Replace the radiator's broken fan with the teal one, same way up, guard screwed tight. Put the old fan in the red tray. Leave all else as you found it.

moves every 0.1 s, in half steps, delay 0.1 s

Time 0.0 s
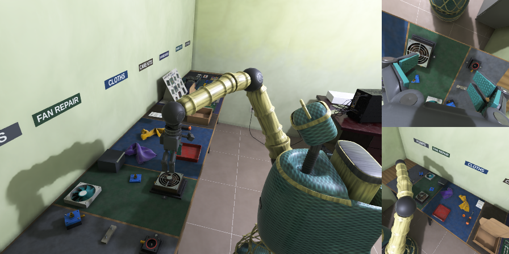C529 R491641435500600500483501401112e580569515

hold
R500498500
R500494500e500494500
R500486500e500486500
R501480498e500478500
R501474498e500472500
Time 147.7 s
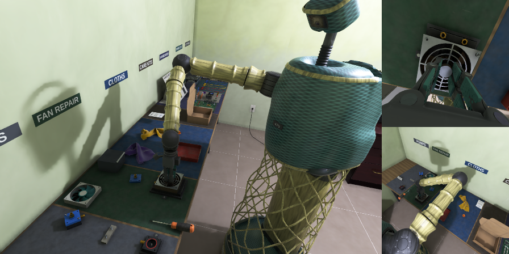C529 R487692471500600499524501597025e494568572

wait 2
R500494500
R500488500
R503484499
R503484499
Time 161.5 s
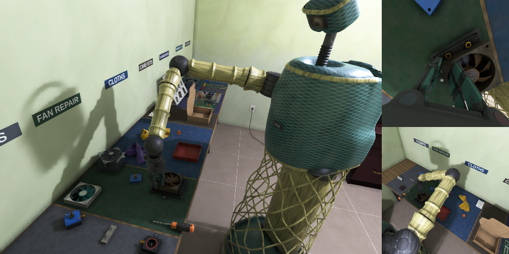C529 R472694462507600504585492552028e490568557

R500492500
R500488500
R502484501
R503480499
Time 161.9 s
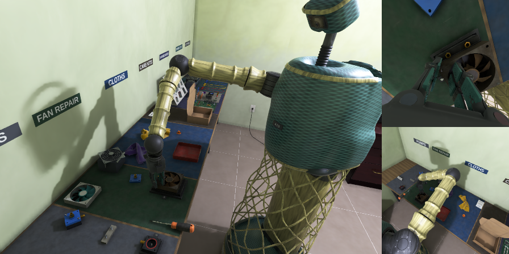C529 R472692462506600504585493552028e491567557

R501478498
R501476498
R500476500
R500476500500500500500
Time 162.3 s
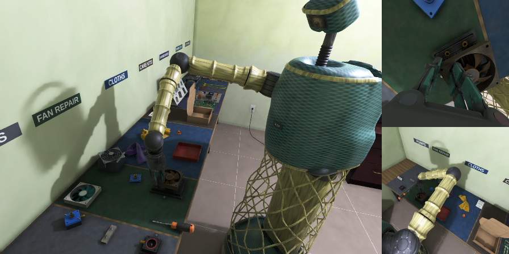C529 R472688462506600504585493552028e491564558

R501478498
R503488499
hold
hold
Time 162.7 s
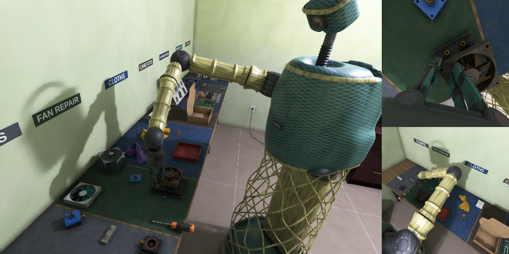C529 R472685462506600504585493552028e492561559

hold
R500482500
R503466504
R509460527
R520466556501498498500e516482563
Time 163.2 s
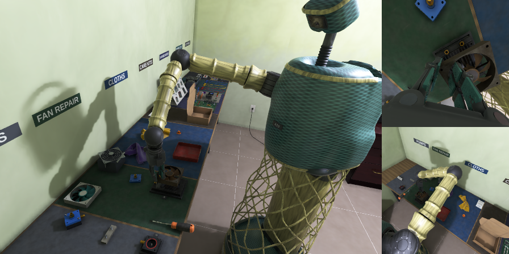C529 R472681462506600503585493552028e492559560

R529478587e524488589
R537492607501498498500e531492606
R540500615501498498500
R542500616501496498500
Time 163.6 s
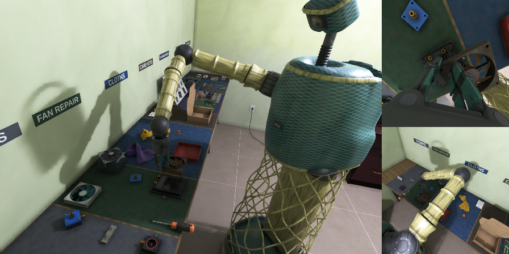C529 R478677479506600503585493553028e497556578

R542500616e551500611
R540498615503498499500e556512614
R539500617503498499500
R539500617503498499500
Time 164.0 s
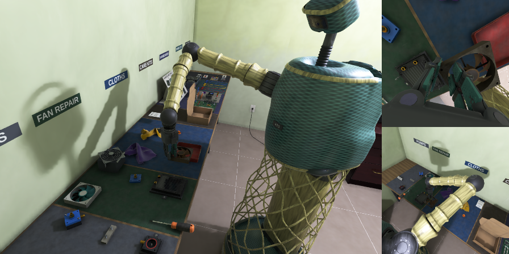C529 R486677504506600503583493555028e508556602

R540500615501496498500
R540500615e591536615
R537506607503498499500e590544603
R531518593e580546583
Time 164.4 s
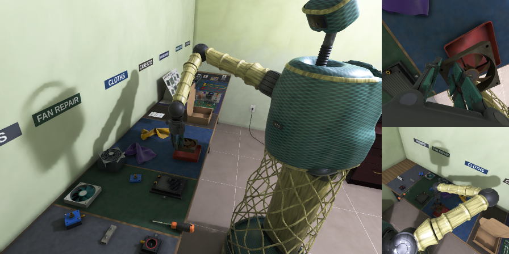C529 R494677529506600503582493557028e525561627

R520534556
R506542520
R499528502
R499508497
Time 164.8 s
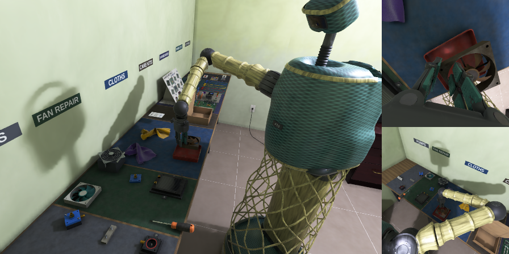C529 R499683542506600504582493557028e535568638

hold
hold
hold
hold
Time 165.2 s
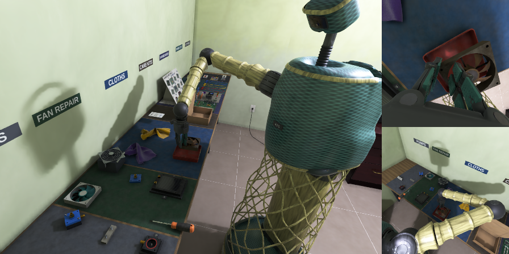C529 R499684542506600504582492557028e535568637

R499500497
R499498497
hold
hold
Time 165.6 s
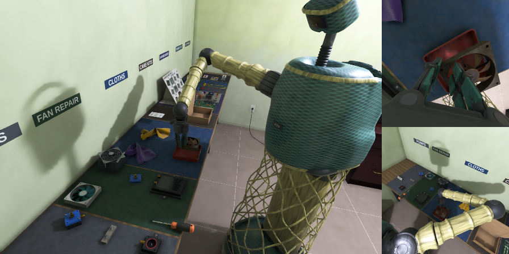C529 R498685542506600504582492557028e534568637

hold
R503510495
R503520493
R503532493
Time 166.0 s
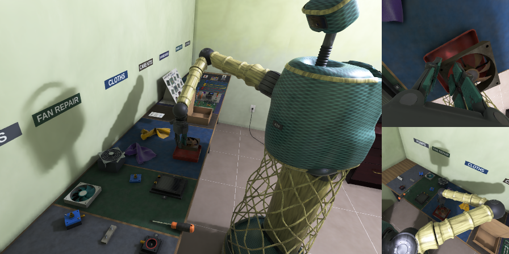C529 R498685542506600504582492557028e534568636

R503540495
R502542496
R501538498
R501526498
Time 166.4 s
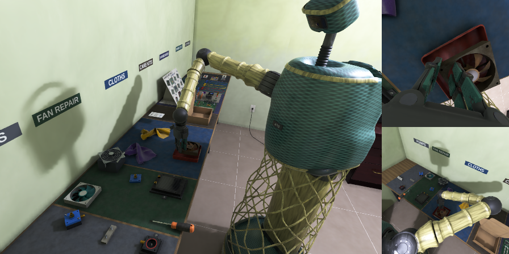C529 R499694541506600504582492557028e529568632

R503514499e496510498
R503506499e501510503
Re501502503
hold
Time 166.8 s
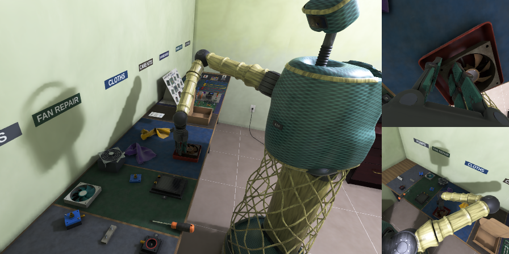C529 R499698541506600504582492557028e527570631

hold
hold
hold
R500496500
R502496501
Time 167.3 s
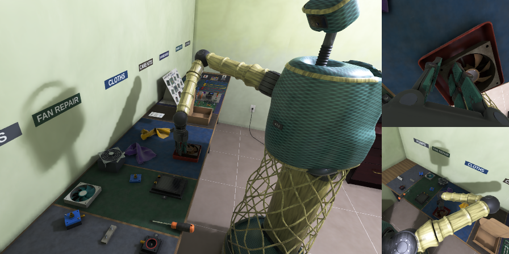C529 R499698541506600504582492557028e527570631

hold
R503498499
hold
hold
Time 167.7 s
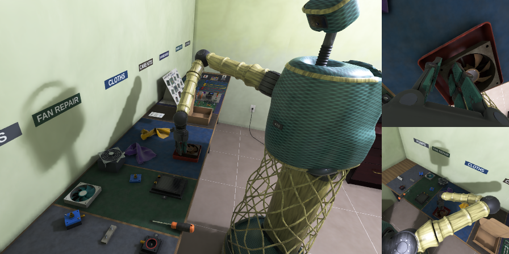C529 R499698541506600504582492557028e527570631

R501500498
R501504498
R501506498
R500506500
R500506500
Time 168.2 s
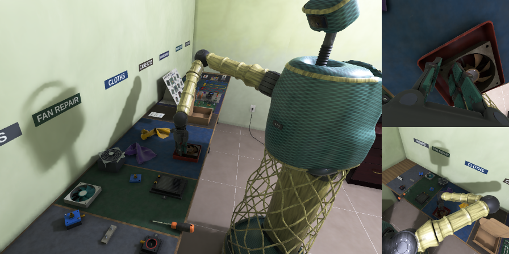C529 R499699541506600504582492557028e527570630

R501506498
R501498498
hold
hold
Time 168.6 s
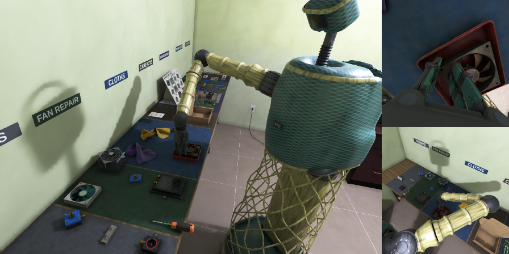C529 R499699541506600504582492557028e526570630

hold
hold
hold
R501500498500500500510
hold
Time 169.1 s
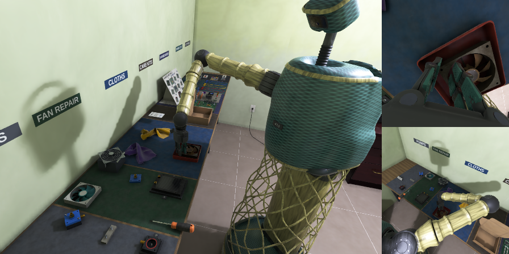C529 R499699541506600504582492557028e526570630

hold
R500498500
hold
hold
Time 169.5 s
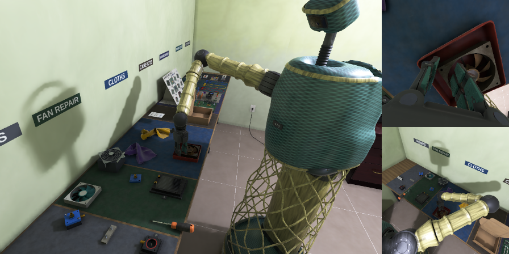C529 R499699541506600504582492557038e526570630

hold
R501488498
R501472498
R501448498
R501430498
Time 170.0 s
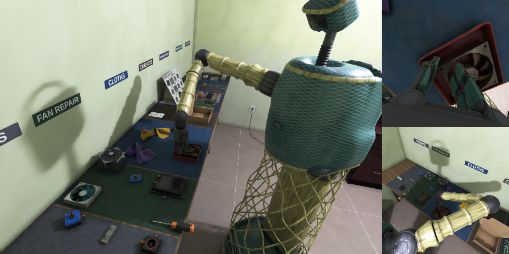C529 R499697541506600504582493557038e528569631

R495424491500508500500e525488521
R484434483501518503506e513488511
R467454471501530503500e485482481
R453470459501542503500e465474463
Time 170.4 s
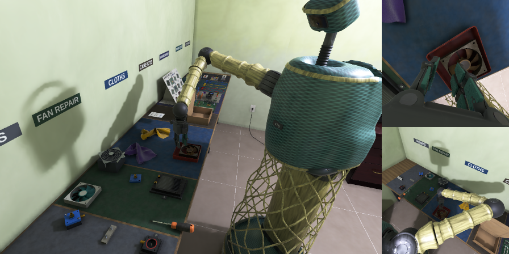C529 R497682539505600504585494552041e533566635

R440484449501552503500e450474447
R434494444503558504500e442478436
R430498442503562504500
R430500442500562504500
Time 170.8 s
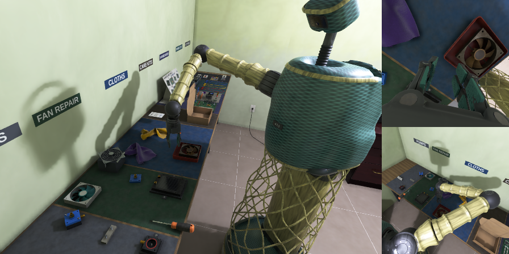C529 R485678529504600503598495517044e523561625

R429498441499562506500
R432498443499562506500e457494437
R430496442498562504500e459500438
R429498444498562504500e462498437
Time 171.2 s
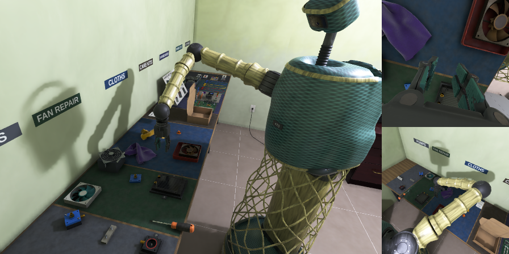C529 R470678517502600502596498471044e512558609

R430498442498562504500e463494433
R432500443498562504500e465500434
R430498442500562504500e466504432
R432498443500562504500
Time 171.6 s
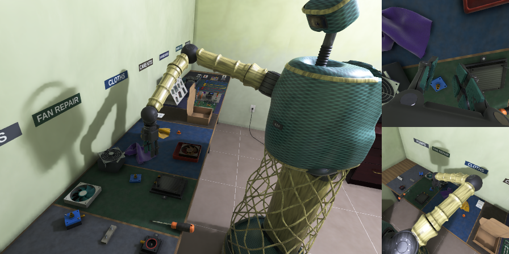C529 R455678504501600500573499431044e504558595

R432498443497562505500
R431498445496560505500
R429498444496560503500e476508431
R430498442496562503500e477512429
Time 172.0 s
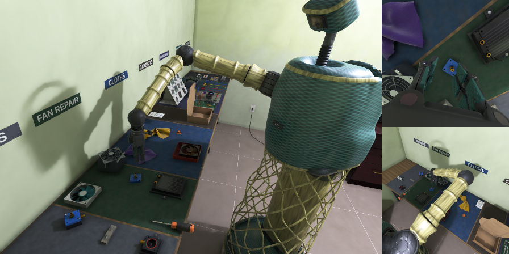C529 R440678492499600499534500406044e497558579

R432500443498562504500e478518430
R430498442496562503500
R430498442496562503500
R431498445496562503500
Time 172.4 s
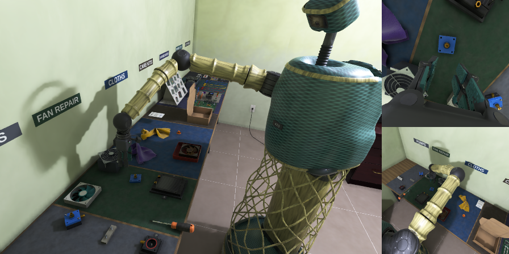C529 R425678479498600498489498401044e492562563

R431500445496562503500e488526423
R429500444496562505500e491530422
R431500445495562502500e492536416
R433502445495560502500e495540413
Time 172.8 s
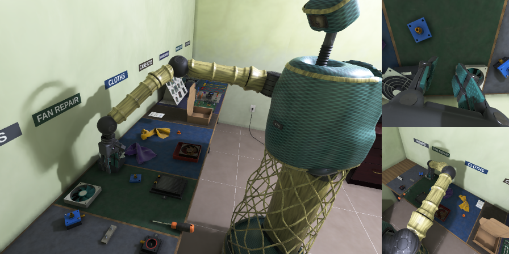C529 R410678467496600497445495417044e489567545

R442516454496550503500
R457532466496538503500
R474552481498524504500
R489566495499510502500
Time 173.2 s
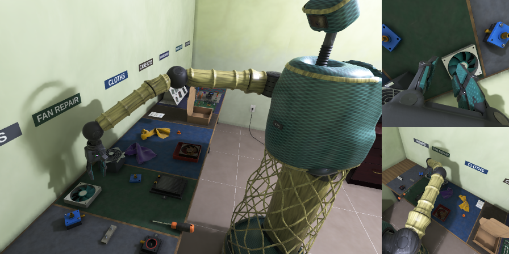C529 R398681456494600496418493443044e489577528

R496558503
R498536504
R500514500
R503504499
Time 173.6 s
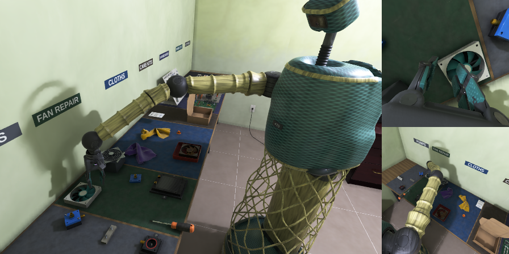C529 R396692456494600496416492447044e490586522

hold
hold
hold
hold
